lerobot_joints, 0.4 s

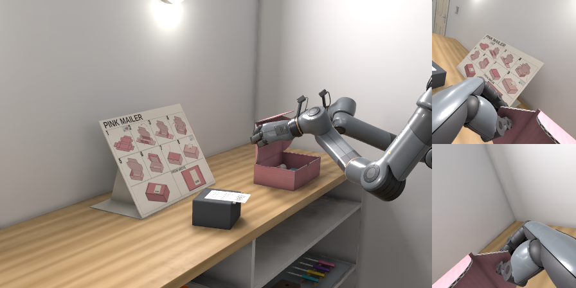R joints 13 6 -20 102 -32 -58 115, 675 -159 1021, 77 40 -50, 47 -88 1, 0, tips 16 36 122, 24 48 123, 6 52 123, -13 57 121. L joints 22 22 -36 101 -26 -68 134, 675 119 1020, 76 -41 -50, -47 -88 0, 0, tips 16 -36 123, 24 -49 124, 6 -53 124, -13 -40 61. Torso joints 702. Base. Camera -142 1747 1406, 50 -84 -22, -85 -52 2
{"right_j1.pos": 13.1, "right_j2.pos": 6.3, "right_j3.pos": -19.7, "right_j4.pos": 101.6, "right_j5.pos": -31.9, "right_j6.pos": -58.5, "right_j7.pos": 114.5, "right_grip.pos": 0, "right_thumb_x.pos": 15.7, "right_thumb_y.pos": 35.5, "right_thumb_z.pos": 122.5, "right_index_x.pos": 23.6, "right_index_y.pos": 48.5, "right_index_z.pos": 123.3, "right_middle_x.pos": 5.6, "right_middle_y.pos": 52.4, "right_middle_z.pos": 123.3, "right_ring_x.pos": -13.4, "right_ring_y.pos": 56.6, "right_ring_z.pos": 120.8, "left_j1.pos": 21.6, "left_j2.pos": 21.7, "left_j3.pos": -35.8, "left_j4.pos": 100.8, "left_j5.pos": -25.9, "left_j6.pos": -67.7, "left_j7.pos": 133.5, "left_grip.pos": 0, "left_thumb_x.pos": 15.9, "left_thumb_y.pos": -36.2, "left_thumb_z.pos": 122.6, "left_index_x.pos": 23.7, "left_index_y.pos": -49.4, "left_index_z.pos": 123.6, "left_middle_x.pos": 5.6, "left_middle_y.pos": -53.0, "left_middle_z.pos": 123.9, "left_ring_x.pos": -13.2, "left_ring_y.pos": -40.2, "left_ring_z.pos": 61.1, "t1.pos": 701.6, "forward.pos": 0.0, "left.pos": 0.0, "turn_left.pos": 0.0}

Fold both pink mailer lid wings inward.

{"right_j1.pos": 14.7, "right_j2.pos": 7.1, "right_j3.pos": -26.3, "right_j4.pos": 100.6, "right_j5.pos": -39.6, "right_j6.pos": -68.4, "right_j7.pos": 126.3, "right_grip.pos": 0, "right_thumb_x.pos": 21.8, "right_thumb_y.pos": 66.0, "right_thumb_z.pos": 109.3, "right_index_x.pos": 22.6, "right_index_y.pos": 30.8, "right_index_z.pos": 115.4, "right_middle_x.pos": 5.6, "right_middle_y.pos": 44.1, "right_middle_z.pos": 120.1, "right_ring_x.pos": -13.5, "right_ring_y.pos": 51.1, "right_ring_z.pos": 119.1, "left_j1.pos": 22.8, "left_j2.pos": 16.0, "left_j3.pos": -38.5, "left_j4.pos": 98.5, "left_j5.pos": -33.5, "left_j6.pos": -77.1, "left_j7.pos": 138.4, "left_grip.pos": 0, "left_thumb_x.pos": 21.4, "left_thumb_y.pos": -64.9, "left_thumb_z.pos": 108.2, "left_index_x.pos": 22.7, "left_index_y.pos": -34.4, "left_index_z.pos": 116.6, "left_middle_x.pos": 5.6, "left_middle_y.pos": -38.7, "left_middle_z.pos": 116.0, "left_ring_x.pos": -13.2, "left_ring_y.pos": -41.2, "left_ring_z.pos": 57.1, "t1.pos": 702.1, "forward.pos": 0.0, "left.pos": 0.0, "turn_left.pos": 0.0}
